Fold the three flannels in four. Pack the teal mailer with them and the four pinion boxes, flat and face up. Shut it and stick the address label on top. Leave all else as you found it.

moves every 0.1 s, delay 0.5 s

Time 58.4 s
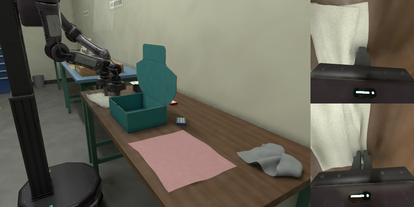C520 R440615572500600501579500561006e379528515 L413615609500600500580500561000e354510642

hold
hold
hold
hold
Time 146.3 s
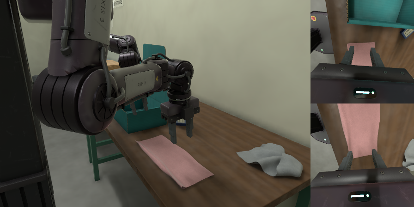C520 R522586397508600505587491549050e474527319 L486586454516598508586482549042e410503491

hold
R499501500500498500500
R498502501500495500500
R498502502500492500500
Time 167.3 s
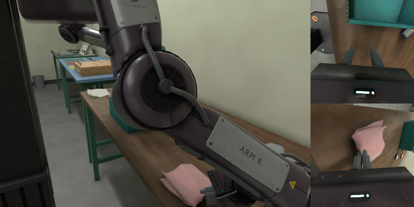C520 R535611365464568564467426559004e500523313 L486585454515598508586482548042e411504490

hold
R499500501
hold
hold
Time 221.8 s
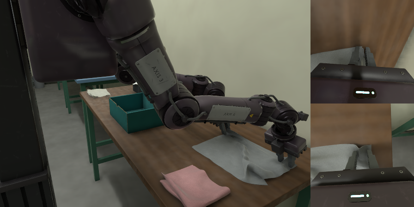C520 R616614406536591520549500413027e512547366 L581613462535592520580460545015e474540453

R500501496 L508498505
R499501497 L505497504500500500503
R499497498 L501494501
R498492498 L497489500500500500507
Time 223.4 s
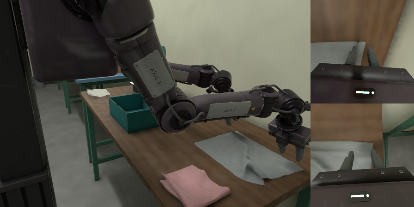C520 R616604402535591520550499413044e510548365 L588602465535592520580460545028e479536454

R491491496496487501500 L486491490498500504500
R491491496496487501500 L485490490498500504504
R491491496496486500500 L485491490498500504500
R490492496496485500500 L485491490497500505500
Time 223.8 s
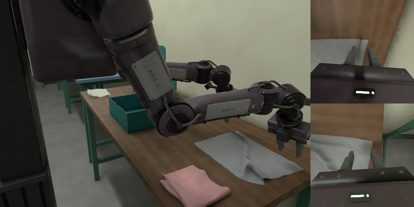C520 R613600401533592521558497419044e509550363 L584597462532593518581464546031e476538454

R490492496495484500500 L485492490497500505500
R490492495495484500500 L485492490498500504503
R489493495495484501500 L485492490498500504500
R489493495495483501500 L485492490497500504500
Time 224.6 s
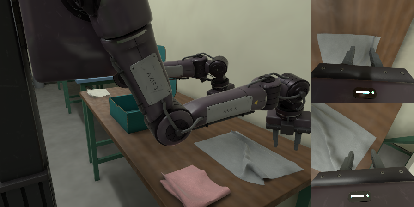C520 R606593397524595520587489451044e507552357 L572590454520597512585477547038e471544448

R499499501500500500500
hold
Le499501500
hold
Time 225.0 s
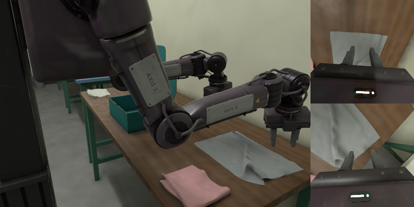C520 R602590395518597518596486476044e507553355 L566586449514599508586484548038e470546443

R497498499499498500500 L497499499500500500503
R494496497497492500500 L493496497499500502500
R492495496496487500500 L490495495499500503500
R494496498497491500500 L493496496
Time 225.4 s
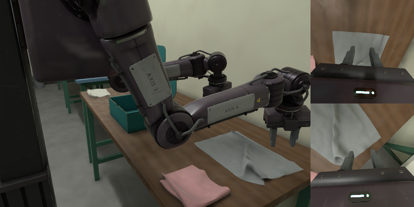C520 R602590395517597517597487479044e508553355 L566586449513599508586485548038e469546442

hold
R499498500500499500500 L498500500499500500505
R496497498499494500500 L496498498499500501500
R492495497496487500500 L492496495499500502500e502499501
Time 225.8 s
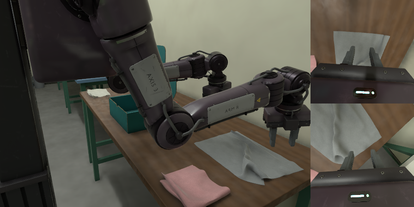C520 R601589394516597516598487485044e508553355 L565586448512599507586486548038e468547442

R490494496495484500500 L491495494499500502500
R491494495495485500500 L492496495499500501500
R491494495495486500500 L495497498
R492495496496486501500
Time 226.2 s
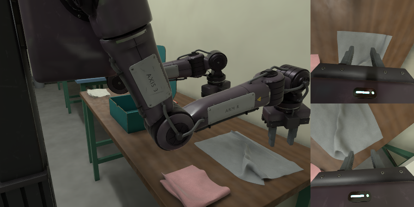C520 R599589394514598515599486493044e508553354 L563585447511599506587488549043e468547441

R493496497496487501500 L499500501500500501500
R493495497496488500500
R493495497497489500500e501498503
R494496497497491500500e501498504
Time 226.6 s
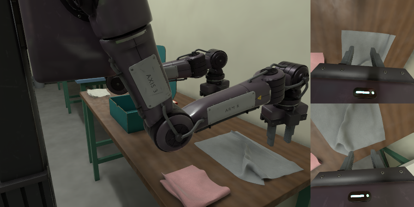C520 R596586392512599511598487516044e507553353 L560584445508600505587491549043e467548441

R495496498498493500500 L498499500
R495497498498494501500
R496497499499496500500
R498498500
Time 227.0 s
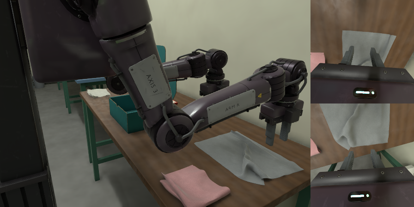C520 R593585390509599507593489536044e507554353 L560584445507600505587492549043e468548441

R499499500500500500500
hold
hold
hold
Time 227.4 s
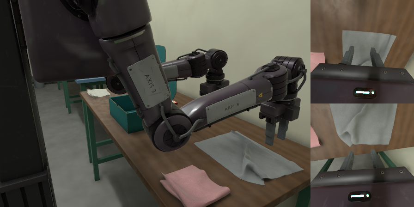C520 R592583389508600505588491547044e507553354 L560583445507600505587492549043e467548441

R498499501
L498499501
hold
hold
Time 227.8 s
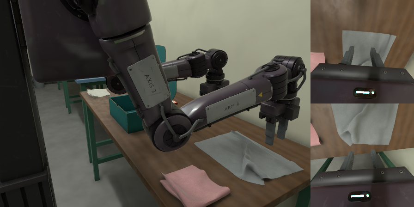C520 R592583389508600504587491548044e507553354 L560584445507600505587492549043e467548441

hold
R498499502 L497499501 B500500499
R497498506500499500500 L495499504500499500500 B500499497
R496498511500498500500 L493500509500498500500 B500498493
R496499515500498500500 L491500513500497500500 B501496489
R495500519500497500500 L489499515500497499500 B501495485
R494500522500496500500 L487499518500497500500 B501494482
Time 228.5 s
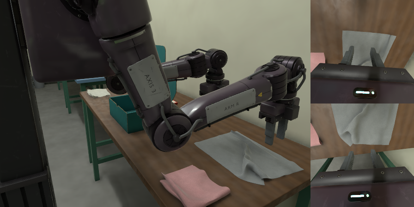C520 R591583389508600504587491548044e507553354 L560583445507600505587492549043e467548441

R493499524500496500500 L485499520500496500500 B501494481
R492498526500496500500 L485499521500496500500 B501494480
R492499527500496500500 L485500522500496500500 B500494479
R492499526500496499500 L485500521500496500500 B500493480
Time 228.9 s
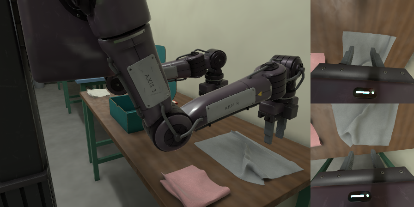C520 R591583390508600504587491549044e507553353 L559584446507600505587492549043e467549441

R493499523500497500500 L486499519500496500500 B501494482
R494499519501497500500 L488499516500497500500 B501495484
R495499516501497500500 L491500514500498500500 B501496487
R496499512500498500500 L493499510500498500500 B500497491
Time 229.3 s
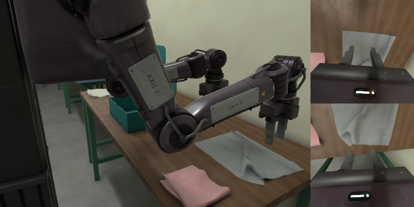C520 R591583390507600504587492549044e509552349 L560583446507600504587491549043e468551440

R498499507 L495499505 B500498495
hold
R498499500
hold
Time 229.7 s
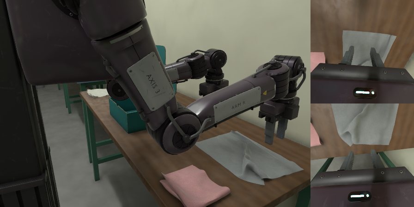C520 R591583389508600504587491548044e509550346 L560584445507600504587492549043e468553439

hold
L499499500
hold
hold
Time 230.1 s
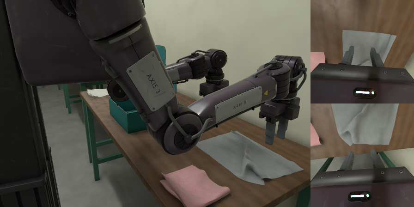C520 R591583389508600504587491548044e510550345 L560583445507600504587492549043e469554438

R500504501500501500500 L501504500500501500500
R500509502499501501500 L504510501499502501500
R501514503499502502500 L507514502499502502500
R502517504499503502500 L508516503499502502500
R502519505499503501500 L509519503499503501500
R501520505499503502500 L510520503499503501500
R501522505499503502500 L510521503499503502500
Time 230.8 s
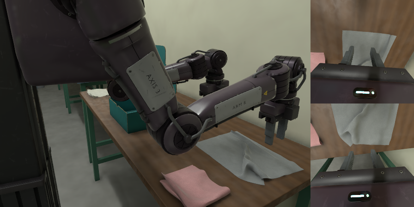C520 R591584390507600504587491548044e510550345 L560584445507600504587492548043e469553438

R502522505499503502500 L510521504500503502500
R502521504 L508521503500503501500
R501520504500502501500 L507520502499503501500
R500517503500502501500 L505517501499502501500
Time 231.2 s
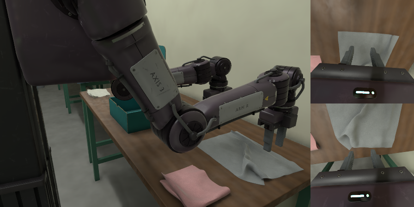C520 R593592392505600502589495545044e512549345 L564592447504600502589495545043e473552437

R500514502 L502514501
R499513501500501500500 L500512501
R499511500 L499510500
R499509499 L499509499
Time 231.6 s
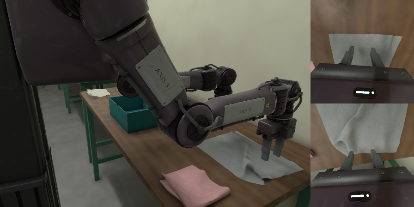C520 R594602394501600500591499541044e515547346 L569602448501600501591499541043e478549436

R499509499 L499510499
R498508499 L499509500
R498507500 L499507500
R499506500 L499505500
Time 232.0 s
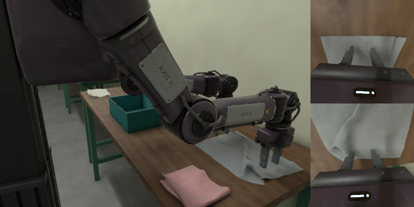C520 R594609395500600500592500539044e517545347 L571609449500600500592500539043e481547436

R499504500 L498504500
R498503499500500500497
R499503499500500500490
R499503499500500500490 L499502500
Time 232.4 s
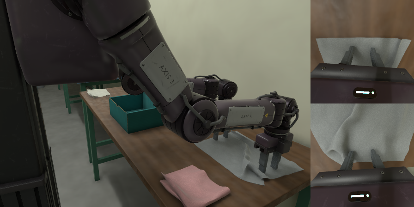C520 R594614395500600500592500539044e518545347 L571614449500600500592500539043e481547436

R498503499500500499493 L499502500500500500495
hold
R499503500501500500504
hold
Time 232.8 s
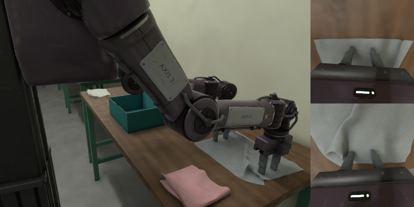C520 R594615395500600500592500539044e518544348 L571615449500600500592500539043e482547436

hold
hold
R499503499500500499494 L498502500500500500494
hold
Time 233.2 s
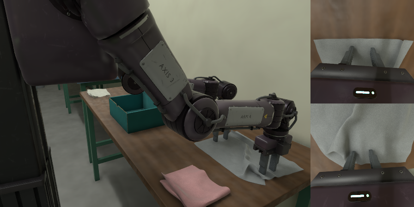C520 R594615395500600499592500539034e518544348 L571615449500600500592500539043e482546436

hold
hold
hold
hold
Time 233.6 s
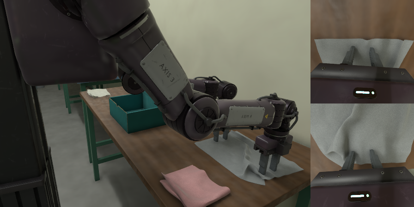C520 R594615395499600500592501539038e519544348 L571615449500600500592500539038e482546436

R499503500501500500494 L499502500500500500495
hold
L498502500500500500495
hold
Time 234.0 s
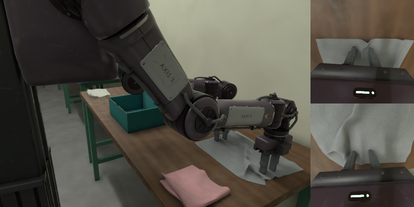C520 R594615395500600499592500539033e519544348 L571615449500600500592500539032e482547436

hold
R499502500500499499494 L499502500500500500494
hold
R499503499501500499500
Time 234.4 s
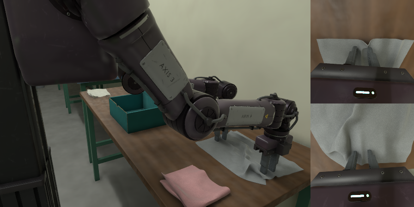C520 R594615395499600500592501539027e519544348 L571615449500600500592500539028e482546436

hold
R499503499500500500494 L498502500500500500494
R499503499500500500500
hold
hold
